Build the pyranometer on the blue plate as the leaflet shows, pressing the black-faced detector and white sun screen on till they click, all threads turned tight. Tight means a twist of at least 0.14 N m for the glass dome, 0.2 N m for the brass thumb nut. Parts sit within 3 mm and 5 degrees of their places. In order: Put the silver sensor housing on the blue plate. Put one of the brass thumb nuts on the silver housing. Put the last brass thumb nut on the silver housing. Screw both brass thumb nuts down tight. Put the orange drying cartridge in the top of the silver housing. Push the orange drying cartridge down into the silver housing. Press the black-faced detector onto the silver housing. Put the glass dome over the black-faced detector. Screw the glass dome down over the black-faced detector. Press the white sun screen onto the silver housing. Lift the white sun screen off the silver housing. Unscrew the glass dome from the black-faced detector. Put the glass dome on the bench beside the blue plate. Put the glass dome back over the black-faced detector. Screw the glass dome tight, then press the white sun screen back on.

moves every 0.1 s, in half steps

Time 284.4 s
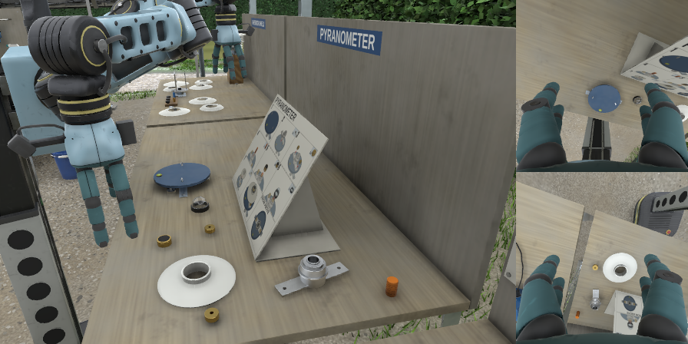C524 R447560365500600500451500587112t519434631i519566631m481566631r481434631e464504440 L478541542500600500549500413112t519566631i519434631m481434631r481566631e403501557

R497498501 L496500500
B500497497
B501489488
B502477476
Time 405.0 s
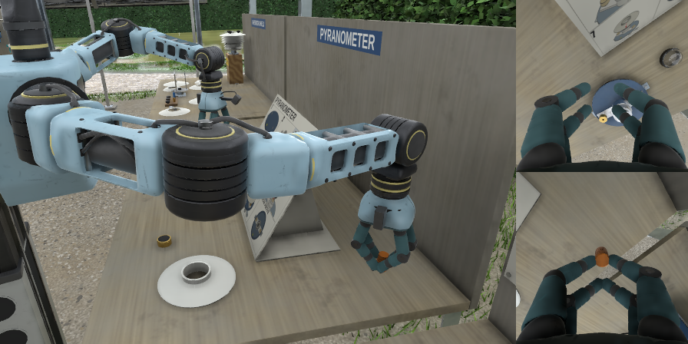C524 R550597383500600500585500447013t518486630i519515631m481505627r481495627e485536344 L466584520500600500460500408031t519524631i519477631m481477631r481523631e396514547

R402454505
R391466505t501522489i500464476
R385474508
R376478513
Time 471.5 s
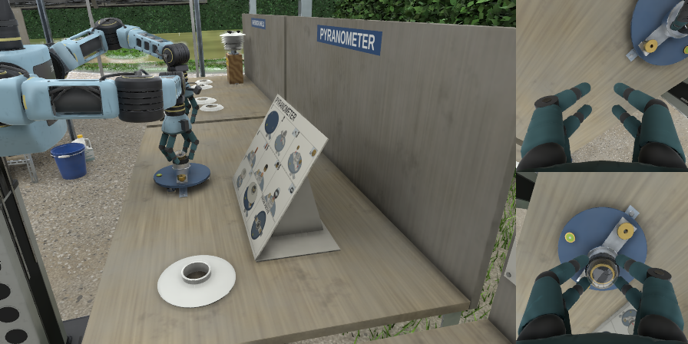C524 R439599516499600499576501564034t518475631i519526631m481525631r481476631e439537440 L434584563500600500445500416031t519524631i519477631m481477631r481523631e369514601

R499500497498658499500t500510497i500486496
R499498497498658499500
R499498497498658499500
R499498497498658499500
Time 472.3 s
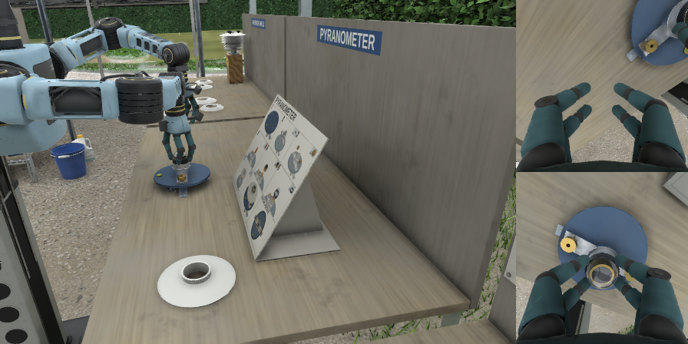C524 R438599516499600500555500417032t519476631i519524630m481524631r481477630e439538440 L434584563500600500445500416031t519524631i519477631m481477631r481523631e369513601

R497498496498658499500
R497498496498658499500
R497498496498658499500e500500504
R497498496497658501500
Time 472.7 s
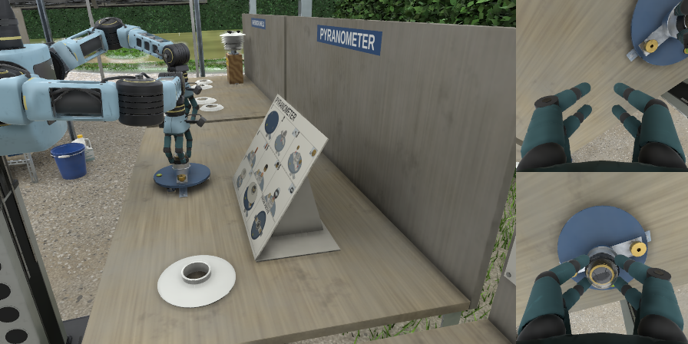C524 R439599517499600500475500403032t519476631i519524630m481524631r481477630e439539440 L434584563500600500446500416031t519524631i519477631m481477631r481523631e369513601

R497498496497658501500
R497498496497658501500
R497498496498658499500
R497498496498658499500
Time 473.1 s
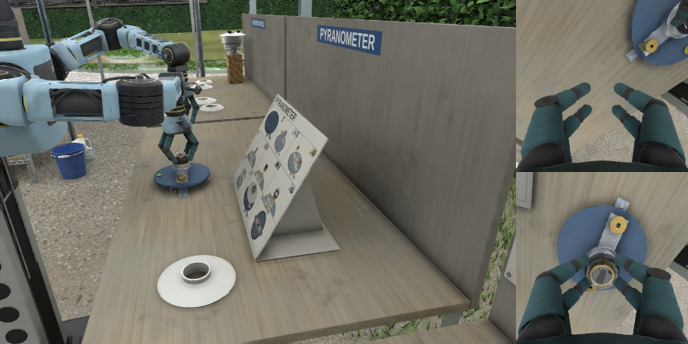C524 R439599517499600500411499455032t519476630i519524630m481524631r481477630e439539440 L434584563500600500445500416031t519524631i519477631m481477631r481523631e369514601

R497498496498658499500
R497498496497658501500
R497498496499658502500
R497498496499658502500
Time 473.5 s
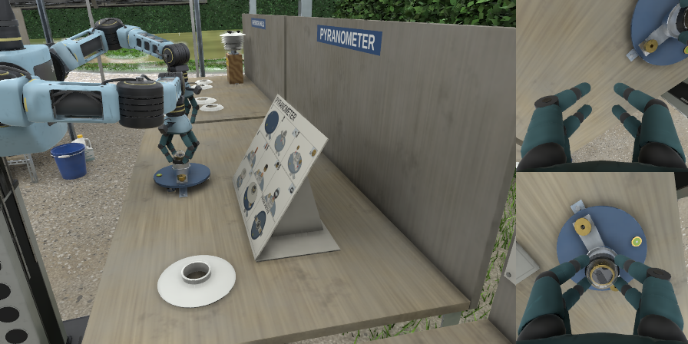C524 R439599516500600500407500536032t519476630i519524630m481524631r481477630e439540440 L434584563500600500445500416031t519524631i519477631m481477631r481523631e369514601

R497498496500658500500
R497498496498650499500
R496498498498612499500
hold
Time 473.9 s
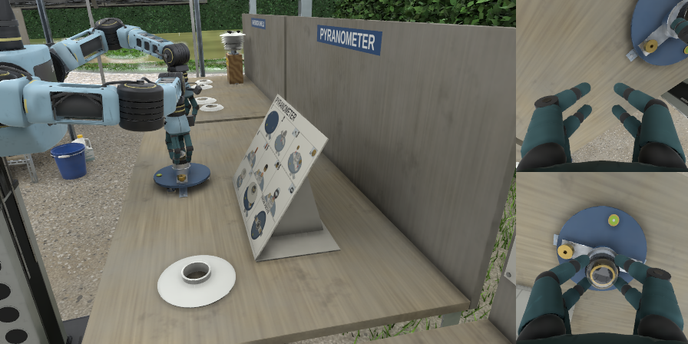C524 R439599516500600500460500592032t519476630i519524630m481524631r481477630e439541440 L434584563500600500445500416031t519524631i519477631m481477631r481523631e369514601

hold
R496498498502510501500
hold
hold
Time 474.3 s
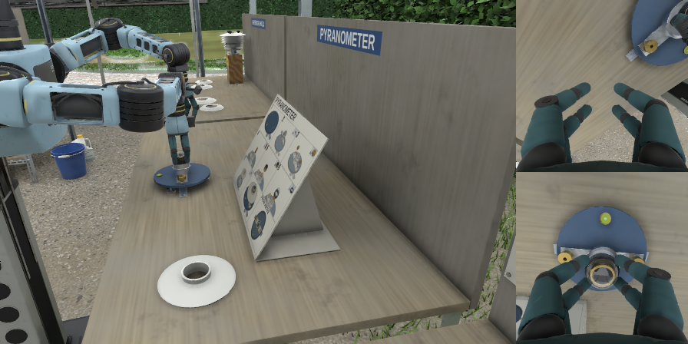C524 R439600516499600500472500596032t519476630i519524630m481524631r481477630e438542440 L434584563500600500445500416031t519524631i519477631m481477631r481523631e369514601

hold
R496498498500496500500t500506498i500490497m500489497r500510497
R496498498500484500500t500502499i500497499m500496499r500503499
R496498498500446500500t500499500i500501500m500501500r500499500
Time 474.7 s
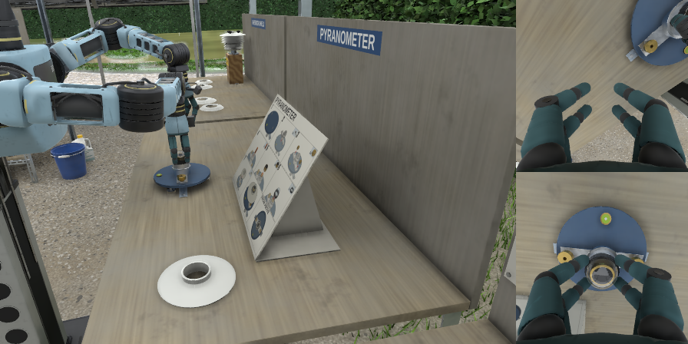C524 R439599516499600500469500595034t519475630i519525630m481525631r481476630e438542440 L434584563500600500445500416031t519524631i519477631m481477631r481523631e369514601

R496498498502404501500t500497500i500503500m500503500r500497500
R497498496502370501500t500496500i500504500m500504500r500496500
R499498497502354501500
R499500497502348501500
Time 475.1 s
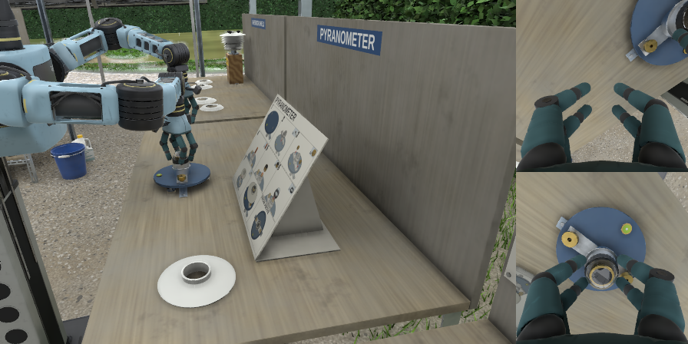C524 R438599516499600500417499556041t519471630i519529631m481528631r481472631e439541440 L434584563500600500446500416031t519524631i519477631m481477631r481523631e369514601

R498500499502346501500r500499500
R498498499502346501500t500499500i500501500m500501500r500499500
R499498497503346499500m500501500r500498500
R499498497503346499500t500499501
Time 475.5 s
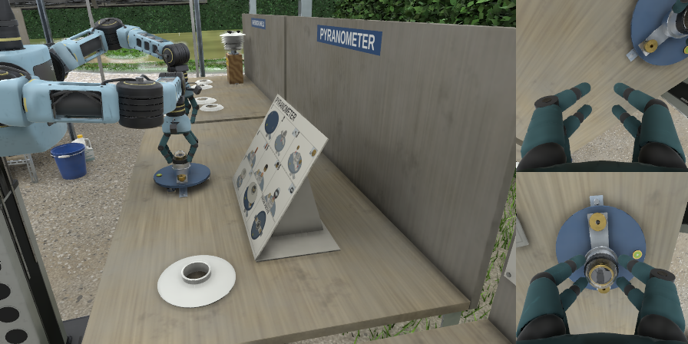C524 R438599516499600500402499478043t519470630i519529631m481529631r481470631e439540440 L434584563500600500445500416031t519524631i519477631m481477631r481523631e369514601

R499498497503344499500i500501501
R497498496502344501500
R497500496502344501500m500501500
R499500497502346501500
